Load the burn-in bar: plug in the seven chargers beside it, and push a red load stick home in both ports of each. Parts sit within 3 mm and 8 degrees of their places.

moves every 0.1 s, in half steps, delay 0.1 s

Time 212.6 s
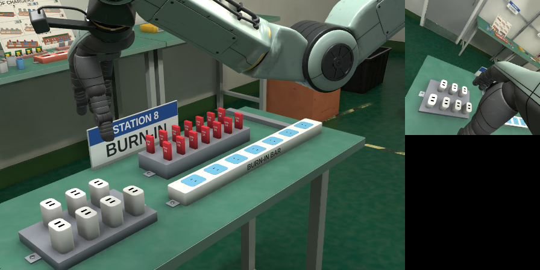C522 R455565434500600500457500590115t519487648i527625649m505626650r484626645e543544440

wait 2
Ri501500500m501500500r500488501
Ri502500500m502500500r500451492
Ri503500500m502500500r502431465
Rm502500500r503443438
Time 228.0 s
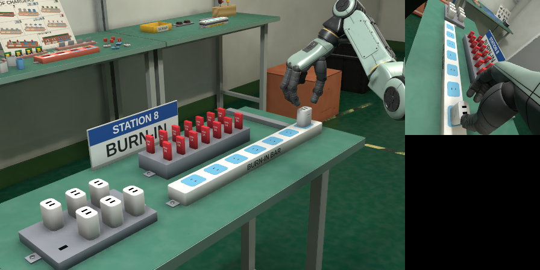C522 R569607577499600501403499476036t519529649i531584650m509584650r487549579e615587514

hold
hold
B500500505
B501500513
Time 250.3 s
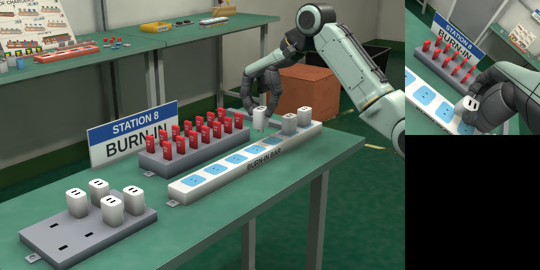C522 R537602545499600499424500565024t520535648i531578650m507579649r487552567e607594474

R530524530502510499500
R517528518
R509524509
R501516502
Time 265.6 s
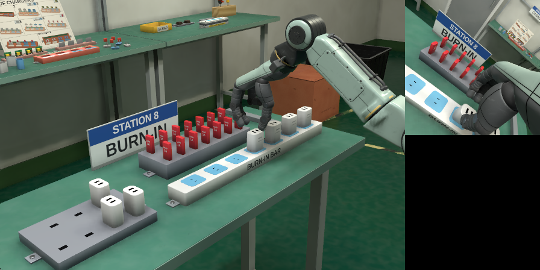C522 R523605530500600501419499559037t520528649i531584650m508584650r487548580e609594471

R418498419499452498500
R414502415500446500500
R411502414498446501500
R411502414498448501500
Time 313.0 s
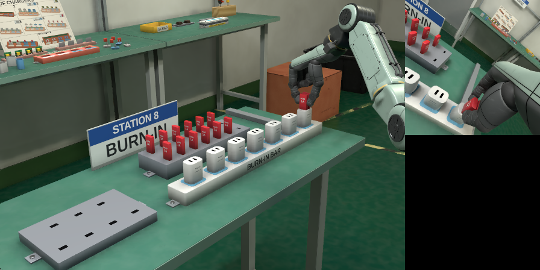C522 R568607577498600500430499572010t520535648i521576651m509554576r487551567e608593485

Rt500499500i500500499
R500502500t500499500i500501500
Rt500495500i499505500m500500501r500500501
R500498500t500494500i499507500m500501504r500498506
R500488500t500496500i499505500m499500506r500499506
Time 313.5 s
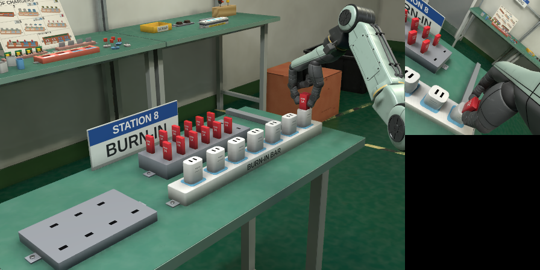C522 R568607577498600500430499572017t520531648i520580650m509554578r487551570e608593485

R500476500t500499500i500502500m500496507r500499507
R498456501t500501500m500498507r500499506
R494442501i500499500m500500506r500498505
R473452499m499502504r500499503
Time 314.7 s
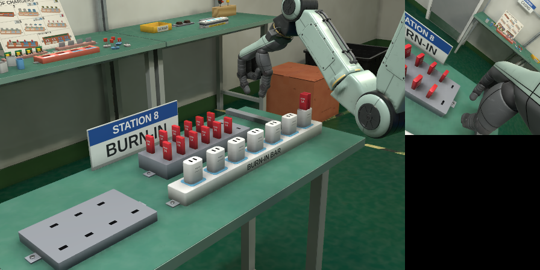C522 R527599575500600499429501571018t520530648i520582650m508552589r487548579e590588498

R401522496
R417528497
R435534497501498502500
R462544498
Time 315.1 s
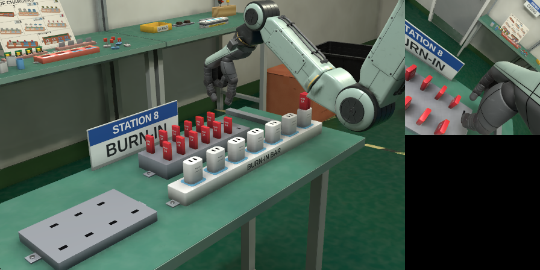C522 R505606574501600500428501570018t520530648i520582650m508552589r487548579e582585500

R485548500
R498546501
R500536500
R502524499
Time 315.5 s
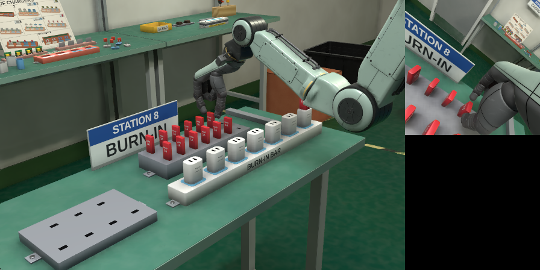C522 R502614574500600500428500569018t520530648i520582650m508552589r487548579e584586498

R502516499
hold
hold
hold
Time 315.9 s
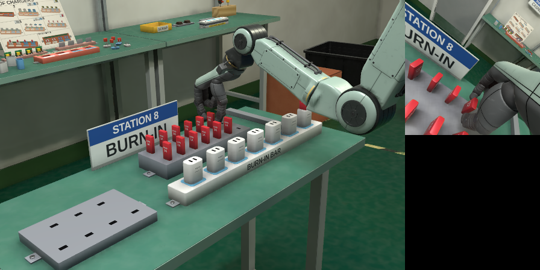C522 R503617574500600500428500569018t520530648i520582650m508552589r487548579e584587497

hold
Rt500501500i500497500
Rt500504500i501494500
Ri501494500
Rt500504500i501494500
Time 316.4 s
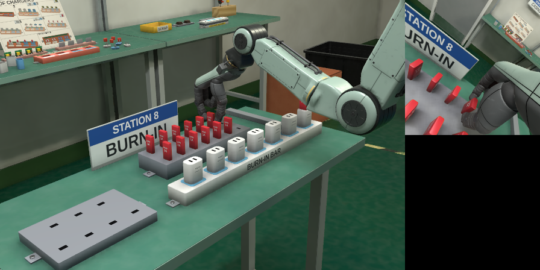C522 R503617574500600500428500569012t520533648i521577650m508552589r487548579e584587497

Rt499503500i500494500
Rt499500500i500497500
Rt501505499i501494498m500500499
Rt502511497i502488496m500500496r500500497
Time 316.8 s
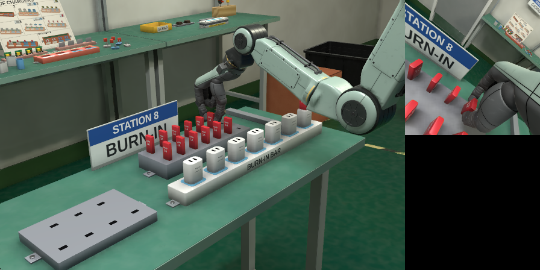C522 R502617574500600500428500569009t520534649i521573650m508552589r487548579e584587497

R500498500t502517495i503484494r500500496
R500482500i502485495m500500496
R500462500i502484495m500500496r500500497
R503436501t501516496m500500496r500500497
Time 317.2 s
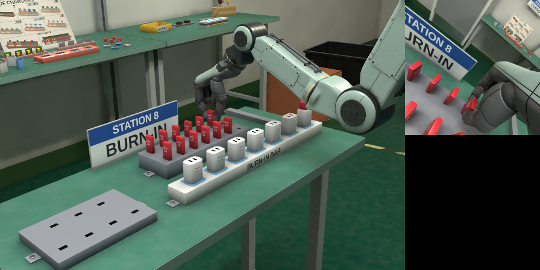C522 R503613574500600500428499569008t520536648i521573650m508553584r487548575e583586498

R509416500m500500496r500500497
R529426495m500500496r500501497
R553448491499502498500m500500496r500501497
R585474484
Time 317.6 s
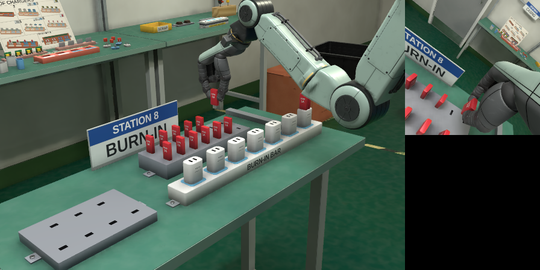C522 R509598573500600501429499570008t519536648i521573650m508553579r487549571e583585500

R611490481497502499500m500501497r500501497
R621500481
R621502481499502498500
R611504481499502498500t502516496r500502499
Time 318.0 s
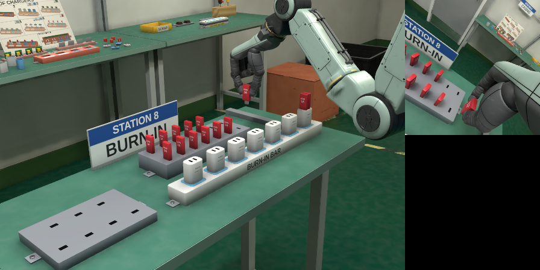C522 R534596569499600500430499571009t519536648i521573650m508554576r487550568e596590493

R598504483
R584506485
R570508489499502498500
R552516493
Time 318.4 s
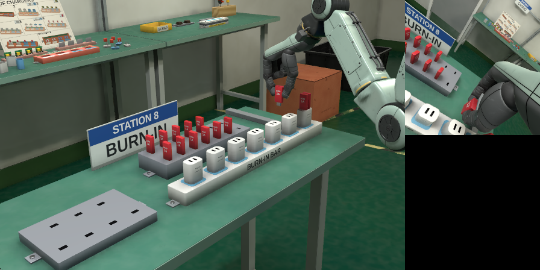C522 R554598566499600500430499572009t519536648i521573650m508554576r487552567e604593485

R535522495
R518520496
R504514500
R500510500
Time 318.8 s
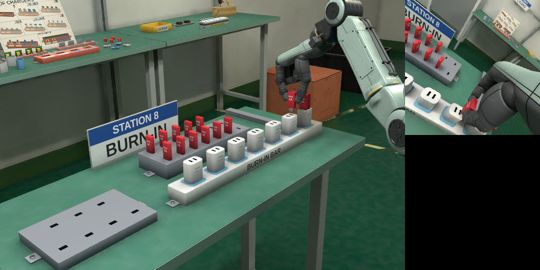C522 R557601565500600500430500572009t519536648i521573650m508554576r487552567e607593481

hold
hold
hold
R500500500499500498500
R499504503497500499500
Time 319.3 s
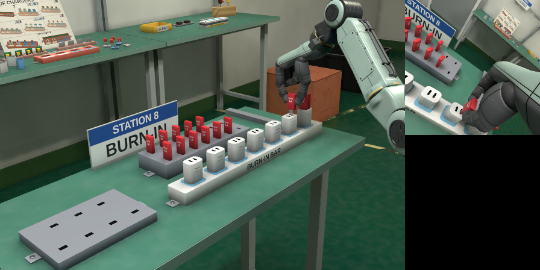C522 R557602565500600500430500572009t519536648i521573650m508554576r487552567e607593481

R499508503497500499500
R501510502
R500510500
R500510500
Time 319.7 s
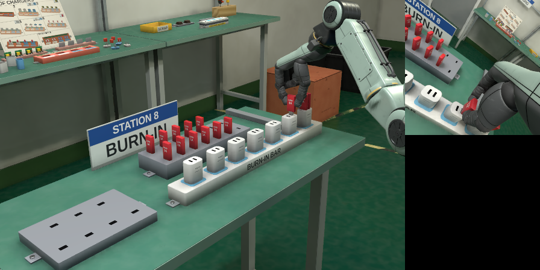C522 R557604566501600499430502572009t519536648i521573650m508554576r487552567e607593481

R500510500
hold
hold
R500504500
R500510500
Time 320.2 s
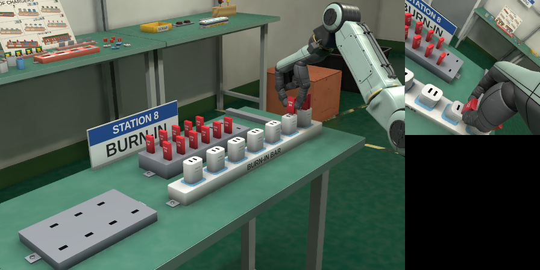C522 R557605566501600499430501572008t519536648i521573650m508554576r487552567e607593480

R500516500
R500518500
R500518500
R500516500
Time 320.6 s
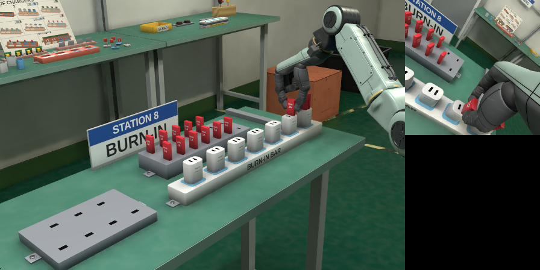C522 R557607566500600499430501572008t519536648i521573650m508554576r487552567e607594479

R500516500
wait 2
R500510500t501508498i501492498
R500506500t500499500i500499500
R500506500i500501500
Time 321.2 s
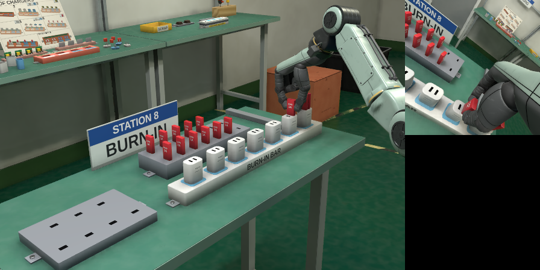C522 R557607566501600499430501572010t519535648i521573650m508554576r487552567e607594479

hold
Rt501500500i500501500
Rt500499500
Rt500495500i499505500m500500501r500500501
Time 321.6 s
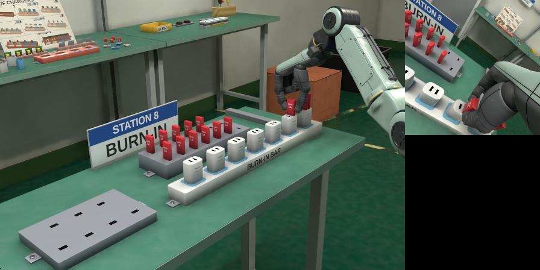C522 R557607566501600499430501572012t519534649i521575650m508554576r487552567e607594479

R501498502t500494500i499508499m500500502r500498505
R501490502t500497500m500499508r500499506
R500478500i499503500m500499505r500499506
R499456498t500502500m500498506r500499506
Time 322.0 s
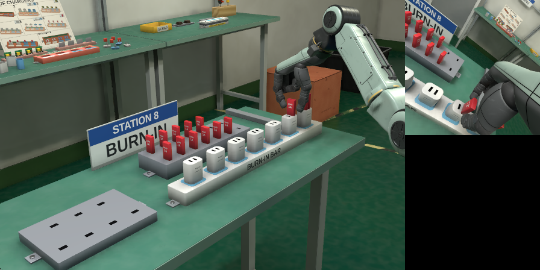C522 R557605566501600499431501572020t519529649i520583650m508553582r487551573e607594480

R496442500t500501500i500499500m500498505r500498505
R476452500r500498504
R453470498i500499500m500500503
R422492494500498500500
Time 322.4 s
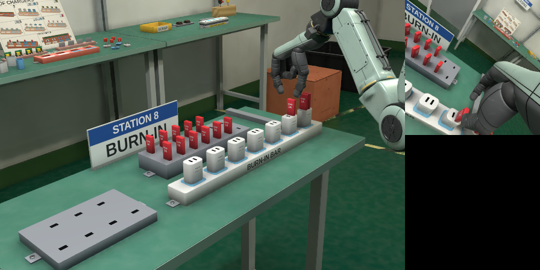C522 R552595566501600499431501572017t519530649i520583650m508551587r487548579e603592488

R397510493m499501502
R387516493501496502500
R390518492m500501502
R402522493503498501500m500501501
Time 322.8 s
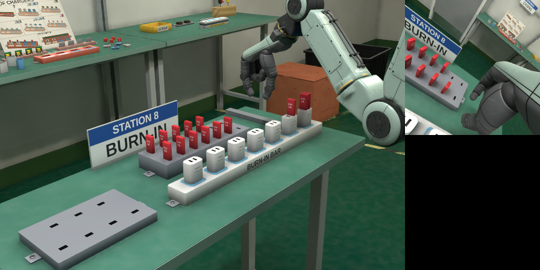C522 R529598564501600499429502570018t519530649i520583650m508551589r487548579e595590491

R414528496504498503500
R438538496502498504500
R463548497
R484552499
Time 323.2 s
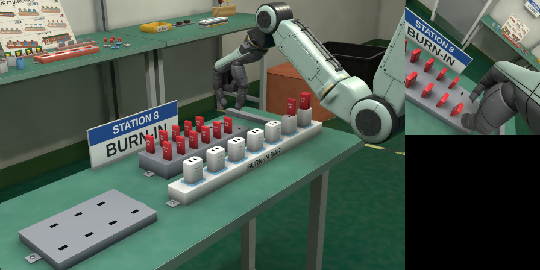C522 R514607563501600500428501570018t519530649i520583650m508552589r487548579e591590491

R496552500
R502544499
R502534499
R500522500
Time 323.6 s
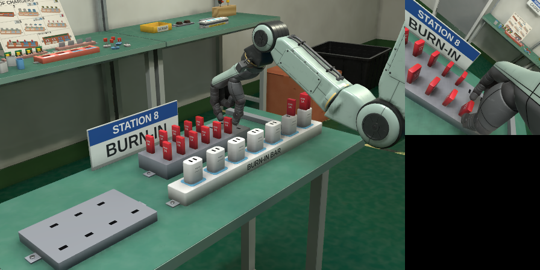C522 R514616563500600500428500570018t519530649i520583650m508552589r487548579e593591488

R500514500
hold
hold
hold
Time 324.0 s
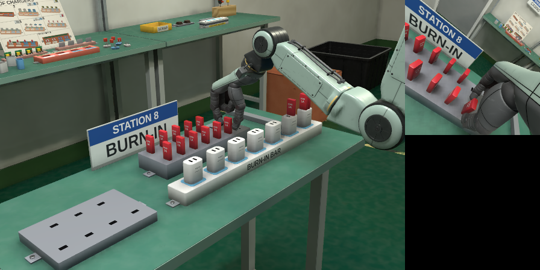C522 R514617563500600500428500570018t519530649i520583650m508552589r487548579e594591487

Rt500503500i500496500
Rt500504500i500495500
Rt500504500i501494500
Rt500504500i501494500
Rt500504500i501494500
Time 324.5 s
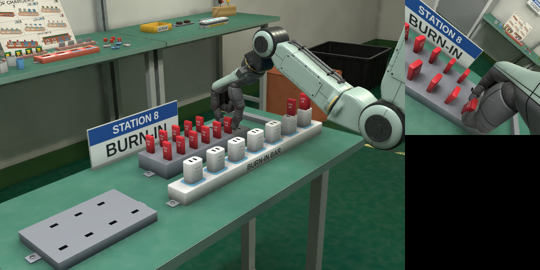C522 R514617563500600500428500570011t519534649i521576650m508552589r487548579e594591487

Rt500501500i500497500
Rt501505499i501494498m500500499
Rt501511497i502488496m500500496r500500497
Rt501516495i502484494r500500496
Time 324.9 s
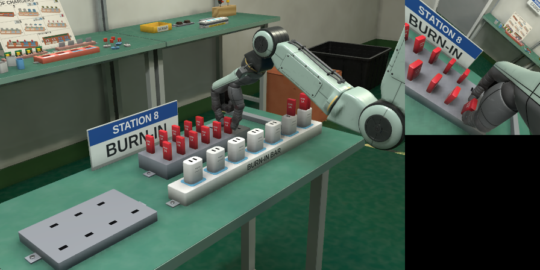C522 R514617563500600500428500570009t519535649i521574650m508552588r487548579e594591487

Rm500500496
R500490500t502517495m500500496r500500497
R500474500m500500496r500500497
R503450501m500500496r500500497
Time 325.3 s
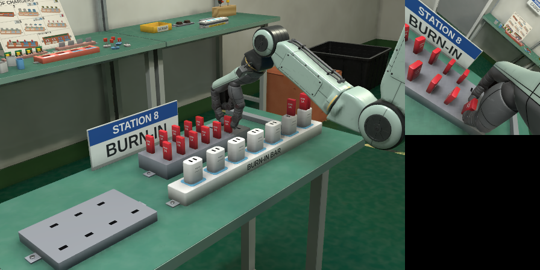C522 R514615563500600500428500570008t519536648i521573650m508552582r487548574e593591488

R504422500m500500496r500501497
R518418500m500500496r500501497
R539436499
R568462499499502498500m500501497r500501497
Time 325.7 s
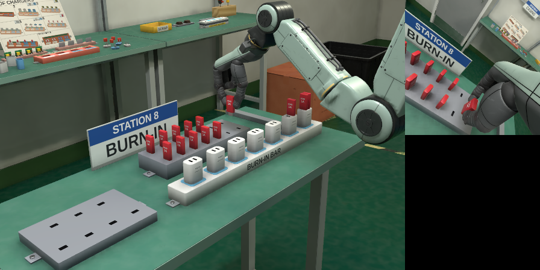C522 R520598563499600500428499570008t519536648i521573650m508553577r487549570e591590492

R596482502
R606494499499502498500
R603500498500504500500r500502499
R590504500
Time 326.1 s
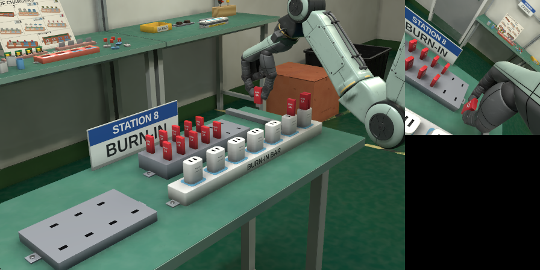C522 R540597563499600501430499571008t519536648i521573650m508554576r487551568e600592487

R577506499
R560512501
R542520500
R524522500499502498500
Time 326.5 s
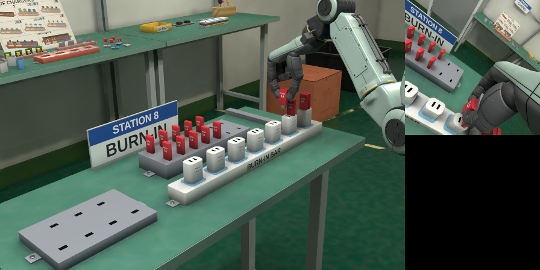C522 R554600563499600500430499572008t519536648i521573650m508554576r487552567e606593481

R509518500
R502512499499500498500
hold
hold
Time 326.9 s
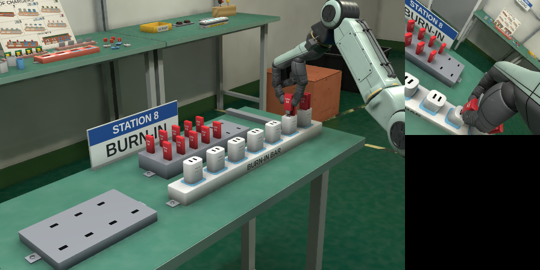C522 R555602563500600500430500572008t519536648i521573650m508554576r487552567e607594480

hold
R501502502
R502504504500502500500
R501506502500504500500
R500510500
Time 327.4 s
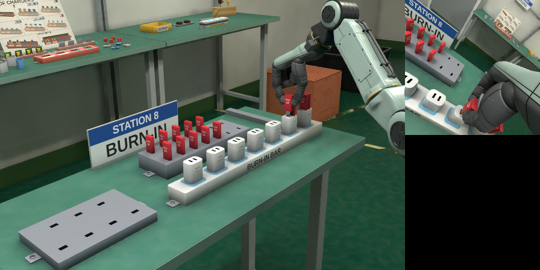C522 R555603563500600500432500573008t519536648i521573650m508554576r487552567e607594479

R500512500
R502510499
R502510499
hold
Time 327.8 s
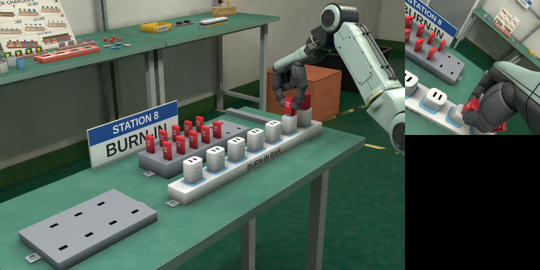C522 R555605563500600500432500573008t519536648i521573650m508554576r487552567e607594478

hold
R500504500
R500508500
R500514500
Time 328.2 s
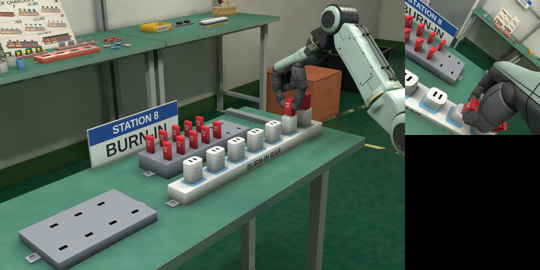C522 R555605563500600500432500573008t519536648i521573650m508554576r487552567e608594478

R500520500
R500520500
R500516500
hold
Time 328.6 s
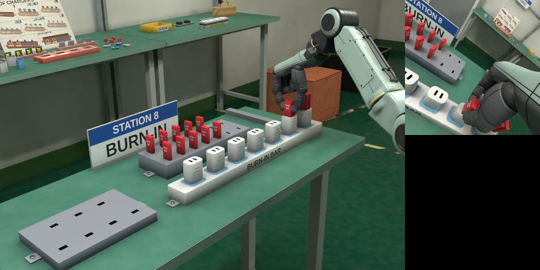C522 R555607563500600500432499573008t519536648i521573649m508554576r487552567e608594477

hold
R500508500t501508498i501492498
R500504500t500499500i500499500
Ri500501500
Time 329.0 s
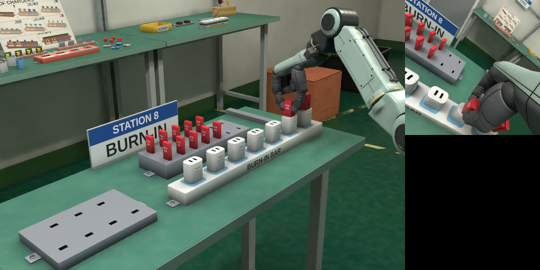C522 R555607563500600500432500573009t519535648i521574650m508554576r487552567e608594477

hold
Rt501500500i500501500
Rt500499500
Rt500496500i499503500
R500498500
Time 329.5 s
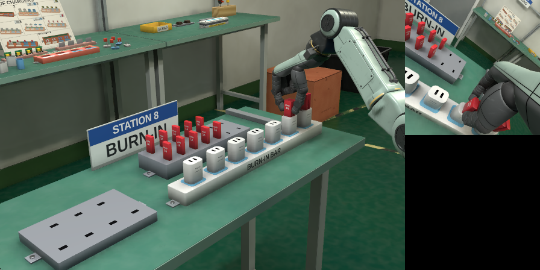C522 R555607563500600500432500573012t519534648i521576650m508554576r487552567e608594477

R500490500t500498500i500503500m500500501r500500501
R500476500i499503500m500500502r500498505
R500456500m500499509r500497508
R494442501i500502500m500498507r500497508
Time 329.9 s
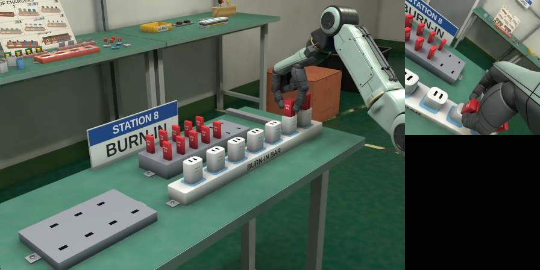C522 R555602563500600500432500573017t519531648i520581650m508553579r487550572e607594479

R477452502t501499500i500501500m500500509r500499506
R455470503m500500506r500500504
R423492505500498500500m500501504
R396508504500496500500m500500502
